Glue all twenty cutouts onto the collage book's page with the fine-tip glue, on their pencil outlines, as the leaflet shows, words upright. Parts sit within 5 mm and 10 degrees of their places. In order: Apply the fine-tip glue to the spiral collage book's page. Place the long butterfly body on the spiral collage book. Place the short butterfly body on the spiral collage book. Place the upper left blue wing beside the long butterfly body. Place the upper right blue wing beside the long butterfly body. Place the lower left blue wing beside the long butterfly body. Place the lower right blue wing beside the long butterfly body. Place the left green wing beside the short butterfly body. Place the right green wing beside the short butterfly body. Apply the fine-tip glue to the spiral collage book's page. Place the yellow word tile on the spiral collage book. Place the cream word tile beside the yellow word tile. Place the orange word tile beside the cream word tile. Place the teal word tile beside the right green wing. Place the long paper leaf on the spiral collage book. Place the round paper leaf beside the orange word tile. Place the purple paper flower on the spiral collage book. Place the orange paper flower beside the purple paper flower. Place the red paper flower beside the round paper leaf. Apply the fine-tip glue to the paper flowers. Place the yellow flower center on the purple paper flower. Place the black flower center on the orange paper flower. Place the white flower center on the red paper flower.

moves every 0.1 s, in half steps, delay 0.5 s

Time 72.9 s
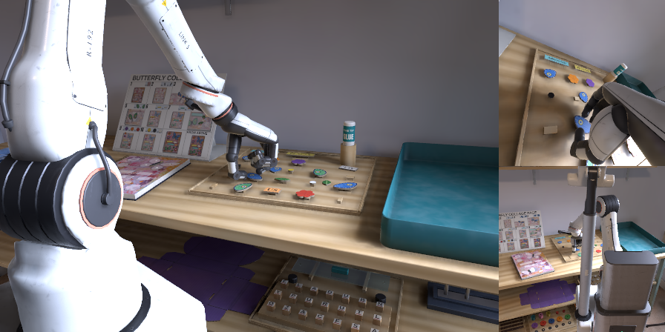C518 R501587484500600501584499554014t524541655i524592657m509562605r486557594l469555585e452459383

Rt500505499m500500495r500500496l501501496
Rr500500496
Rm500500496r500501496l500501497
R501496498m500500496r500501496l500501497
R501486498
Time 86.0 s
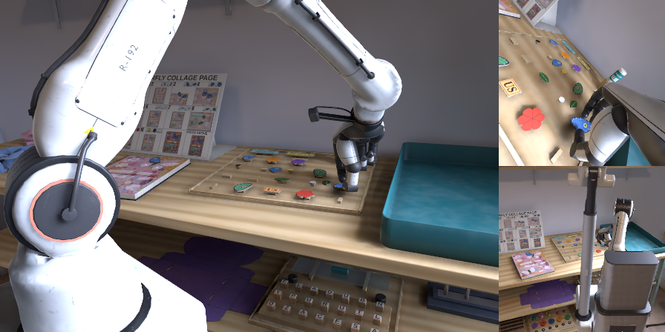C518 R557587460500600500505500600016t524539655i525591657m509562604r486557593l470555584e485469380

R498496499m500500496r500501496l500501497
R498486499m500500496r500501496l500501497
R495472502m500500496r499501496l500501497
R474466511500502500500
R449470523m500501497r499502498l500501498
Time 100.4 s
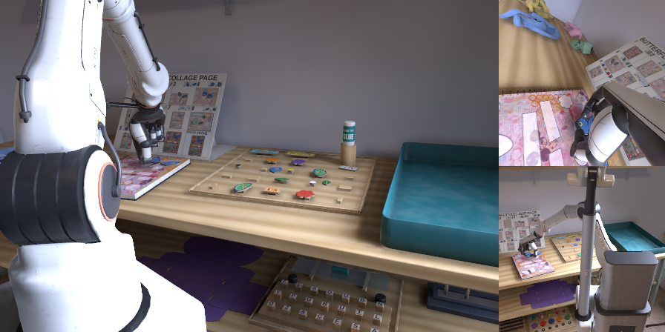C518 R419585521500600499458501591016t524539655i525590657m509564589r485561579l469559573e441469403

R501506498
R501506498
R501506498
R501504498
R499504497
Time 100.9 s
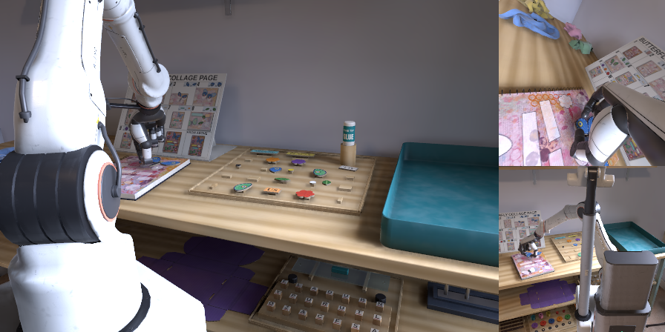C518 R419585521500600500458500591016t524539655i525590657m509564589r485561579l469559573e442469403

R501498498
hold
hold
hold
R499498497
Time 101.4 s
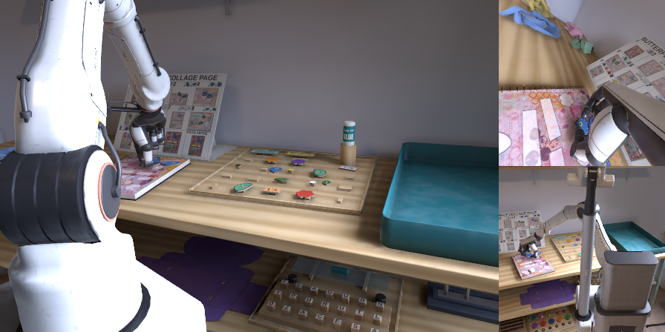C518 R419587521500600501457500590016t524539655i525590657m509564589r485561579l469559573e442469404

hold
Rt501505498
Rt500502499i500498499
Rt500499500i500501500
hold
Rt500498500i500502500
Ri500502500
Rt500499500i500502500
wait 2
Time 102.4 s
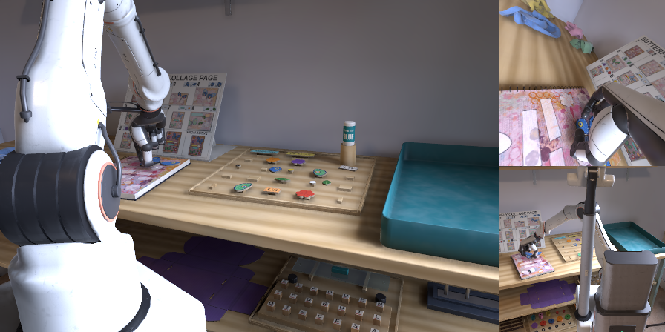C518 R419587521500600501457500590017t524539655i525590657m509564589r485561579l469559573e442469404

hold
R506482497r501500500l499500500
R516466495t500498500i500502500
R544460490500496500500t500499500i499504500m500498507r501499502l499500503
R576468481499494502500i499503500m500497510r500497509l501497507
R597476479499494502500m500498512r499498506l502498505
R603484478498494499500m500500509r499499504l502498507
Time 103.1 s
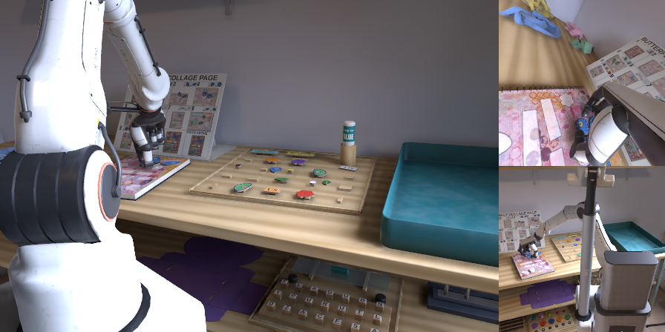C518 R419587521500600501457500590020t524537655i525593656m509564589r485561579l469559573e442469404

R604488479498494499500m500501506r500497505l502499506
R607490478497494501500
R608492476497494501500m500500502r500498504
R605494477498494499500r500501502l500500501
R607494478498494499500r500501502
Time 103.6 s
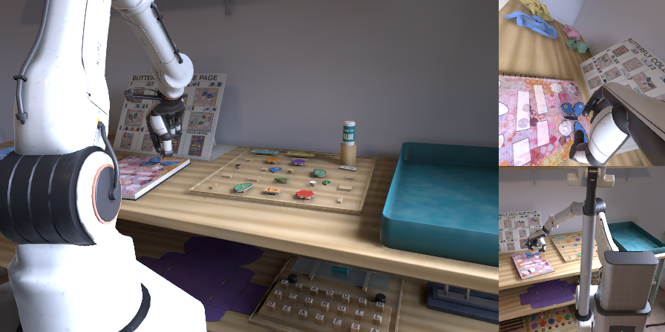C518 R436579517500600501453499588021t524536655i524596657m509561600r486558586l469557578e447466399

R607496478498492499500r500501502
R605498477498492499500
R605498477498494499500
R605500477498494499500
R608502476498494499500
